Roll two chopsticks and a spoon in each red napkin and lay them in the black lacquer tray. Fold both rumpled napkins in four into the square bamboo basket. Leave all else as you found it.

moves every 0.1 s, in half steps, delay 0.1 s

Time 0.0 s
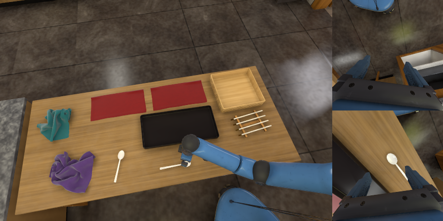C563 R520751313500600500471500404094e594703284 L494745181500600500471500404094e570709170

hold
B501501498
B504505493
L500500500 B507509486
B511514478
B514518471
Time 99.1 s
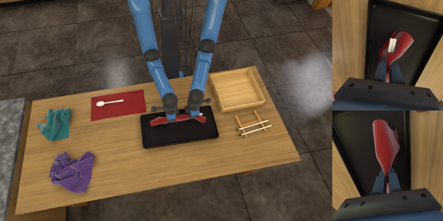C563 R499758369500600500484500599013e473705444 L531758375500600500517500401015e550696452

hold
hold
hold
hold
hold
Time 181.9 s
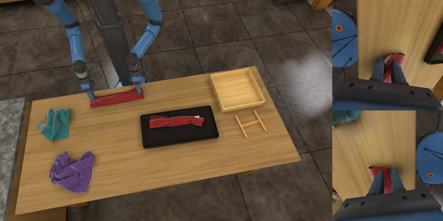C563 R368772415507591459483542589024e341704514 L446772428507591458517458411024e478709523

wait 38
R500498502502500500500 L500500502502500500500
R498500504508500500500 L500500506508500500500
R498500506514500502500 L498500508514500502500
R498500510520500504500 L498500510518500504500
R498500512522498504500 L498500512522500504500
R498502514522500504500 L498502514524500504500
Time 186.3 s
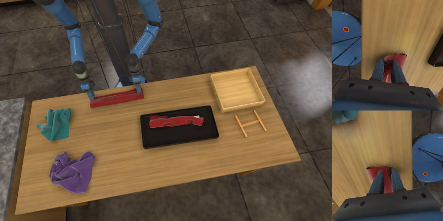C563 R368772417505595470482531594024e344706510 L446772430505595469517469407024e474710521

R498502518522500504500 L496502518522500504500
R496504522522500504500 L496502524520500504500
R496504524520500504500 L496502526520500502500
R496502526518500502500 L496502528518498502500
R496496526516500502500 L496498526516500502500
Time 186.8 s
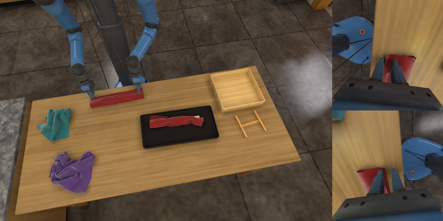C563 R367773422502599487481513597024e345709506 L445773435502599487518487403024e471712518

R496488520514500502500 L496490522516500504500
R498480508512500502500 L498480510512500502500
R500478494508500502500 L502476496508500500500
R504482478 L506482478
R508488464502500500500 L508488464502500500500
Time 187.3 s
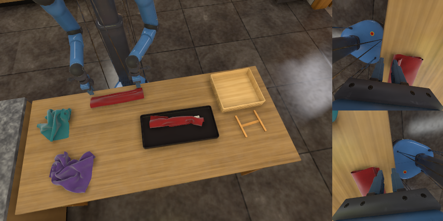C563 R366769425500600499481501598024e346710503 L444769439500600499518499402024e469713516

R508494456502500500500 L510494458
R508496452 L510496454
R510496452 L510496456
R510496456 L508496460500500500500
R506498468 L506498470
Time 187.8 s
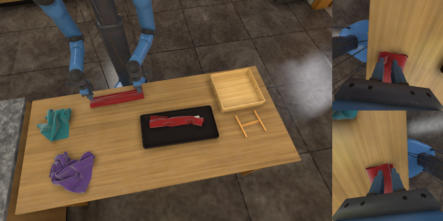C563 R369767412500600500481500598024e350715489 L447767427500600500518500402024e464716504

R502498480 L504498482
R502498490 L502498492
hold
hold
hold
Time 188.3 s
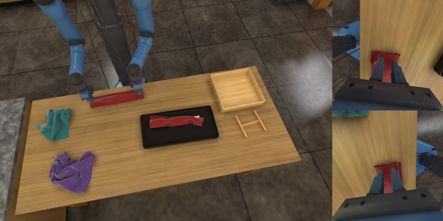C563 R369767408500600500481500598024e351715486 L448767423500600500518500402024e463716502

R500500500500500500540 L502500498500500500540
R500502496500500500540 L502502498500500500540
R500502492500500500540 L502502496500500500540
R500502490500500500540 L504504496500500500540
R500504490500500500535 L506504494500500500534
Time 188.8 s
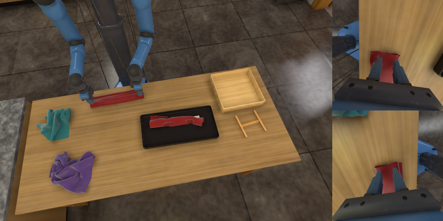C563 R369768407500600500481500598045e351715485 L449768422500600500518500402047e463716501

R500504490 L506504494
R502504488 L504504494
R502506488 L504504494
R500508492 L504508496
R500512496 L504512498
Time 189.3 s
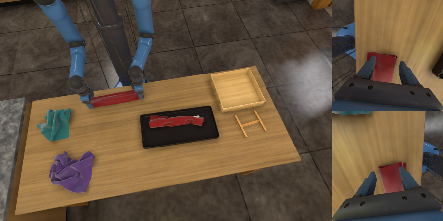C563 R370769404500600500481500598065e352716482 L450769421500600500518500402066e462716500

R500516498 L502516500
R500518498 L500518500
R500518500 L500518500
R500516500 L500518500
R500514500 L500512500
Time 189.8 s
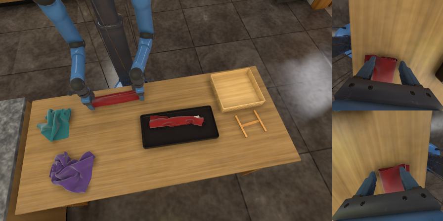C563 R370774404500600500481500598065e352716482 L450774421500600500518500402066e462716500

R500508500 L500508500
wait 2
R500502500
hold
R500500500
R500500500500500500497 L500500500500500500497
hold
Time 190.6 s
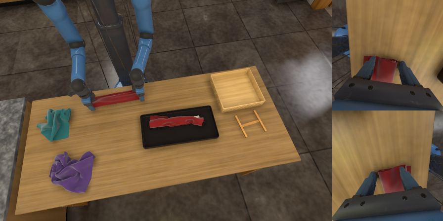C563 R370775404500600500481500598065e352716482 L450775421500600500518500402066e462716500

hold
L500500500500500500496
R500500500500500500497
L500500500500500500497
R500500500500500500497
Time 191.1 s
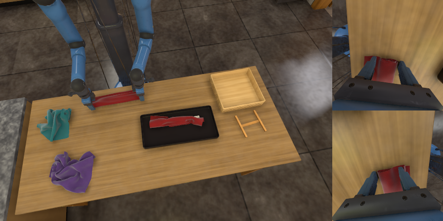C563 R370775404500600500481500598060e352716482 L450775421500600500518500402059e462716500

L500500500500500500497
R500500500500500500497
L500500500500500500497
R500500500500500500497
L500500500500500500497
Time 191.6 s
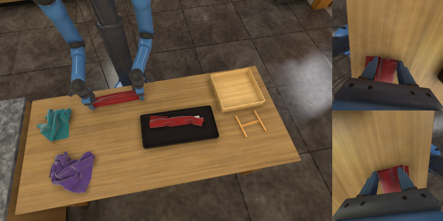C563 R370775404500600501481499598051e352716482 L450775421500600500518500402053e462716500

R500500500500500500497
L500500500500500500497
R500500500500500500497
L500500500500500500497
R500500500498500500497
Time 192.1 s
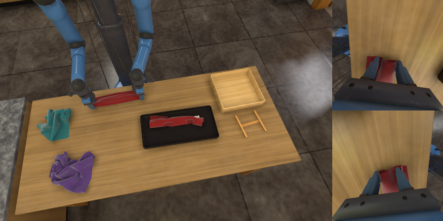C563 R370775404500600501481499598045e352716481 L450775421500600500518500402044e462716500

L500500500500500500497
R500500500500500500497
L500500500500500500497
R500502498500500500497
L500500500500500500497
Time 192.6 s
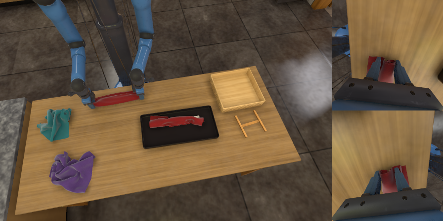C563 R370775404500600500481500598036e352716482 L450775421500600500518500402038e462716500

R500500500500500500497
L500500500498500500497
R500500500500500500497
L500500500500500500497
R500500500500500500497
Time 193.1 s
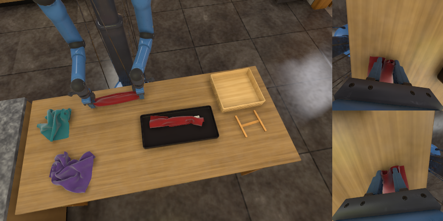C563 R370775404500600500481500598030e352716482 L450775421500600500518500402030e462716500

L500500500500500500497
R500502500500500500497
L500502500500500500497
R500500500500500500497
L500500500500500500497
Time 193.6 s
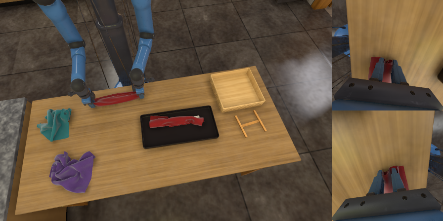C563 R370775404500600500481499598022e352716482 L450775421500600500518500402024e462716500

R500502498500500500497
L500500500500500500497
R500500500500500500497
L500500498500500500497
R500502500500500500497
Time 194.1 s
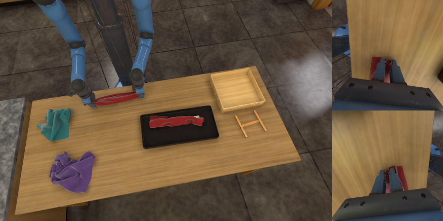C563 R370775404500600501481499598016e352716481 L450775421499600500518500402016e462716500

L500502500500500498497
R500502500500500500497
L500502500500500500497
hold
L500502500500500500497
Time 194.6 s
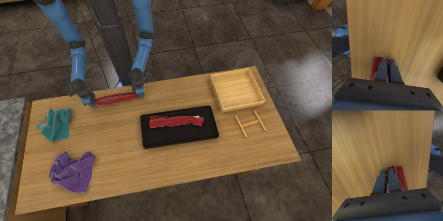C563 R370775404500600500481499598012e352716481 L450775421500600500518500402011e462716500

hold
hold
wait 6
R498498500500500500497 L500498500500500500497
R498494500 L500494500
R500488500 L500488500
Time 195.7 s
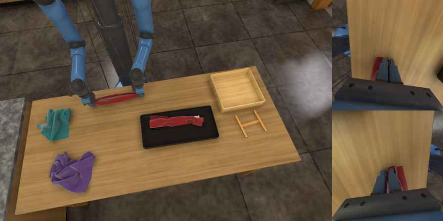C563 R370775404500600501481499598012e352716481 L450775421500600500518500402008e462716500

R500482500 L500482500
R500478500 L500480500
R500476500 L502478500
R500476498498500500500 L502478498
R500478498 L500478496
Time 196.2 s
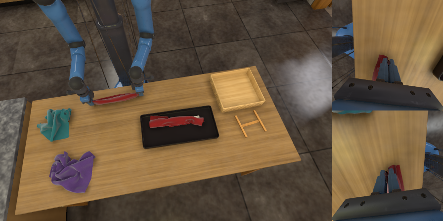C563 R370769404500600500481500598011e352716482 L450769421500600500518500402006e462716500

R502480494496500500500 L500478492496500498500
R502480490492500498500 L502478488492500498500
R502480488490500498500 L502480488490500498500
R502480488490500498500 L504482488490500498500
R502480486490500498500 L504482486490500498500
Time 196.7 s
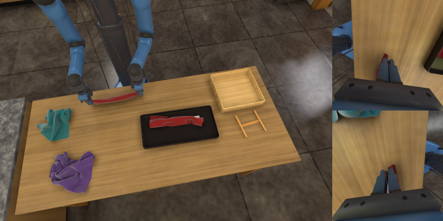C563 R370763401501600493481507598011e352716482 L451763418501600493518493402006e462716500

R502482486490500498500 L502480484488500498500
R502482486490500498500 L502480484488500498500
R502482488490500498500 L502484488490500498500
R502486492492500500500 L502488490
R500492496494500500500 L502492494496500500500
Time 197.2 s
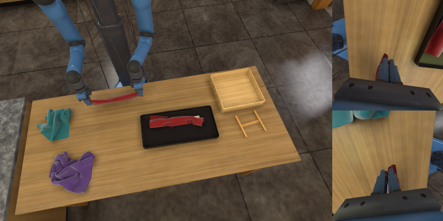C563 R371759398503599484482516597011e352716484 L452759414503599484518484403006e463716501

R500496498
R500498498 L500498500
hold
hold
hold
hold
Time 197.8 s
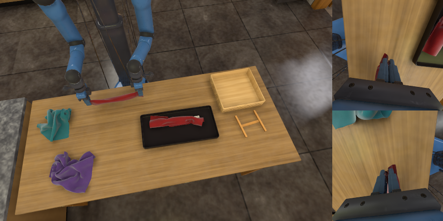C563 R371758397503598483482517597011e351716484 L452758414503599483518483403006e463716501

hold
B500501500
B500503500
B500505500
B500504500
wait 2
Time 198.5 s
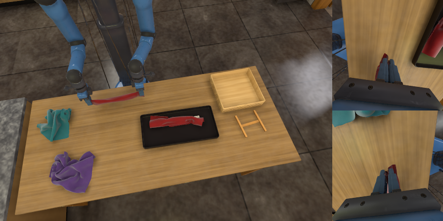C563 R373758398503598483482517597011e353716484 L454758414503599483518483403006e464716501

B500501500
hold
B500501500
B500502500
B500503500
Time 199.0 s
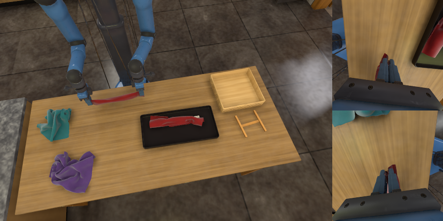C563 R373758398503598483482517597011e354716484 L454758414503599483518483403006e465716501

B500503500
B500502500
B500503500
B500503500
B500504500
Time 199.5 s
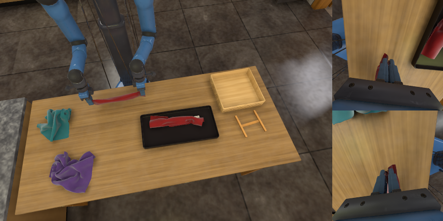C563 R375758398503598483482517597011e355716485 L455758414503599483518483403006e466716502

B500504500
B500504500
B500504500
B500505500
B500505500
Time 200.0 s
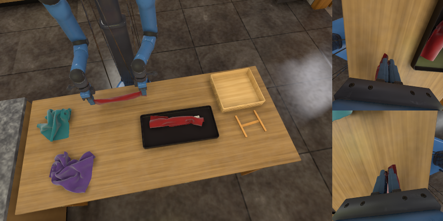C563 R377758398503598483482517597011e358716485 L458758415503599483518483403006e469716502

B500505500
B500505500
B500505500
B500505500
B500505500
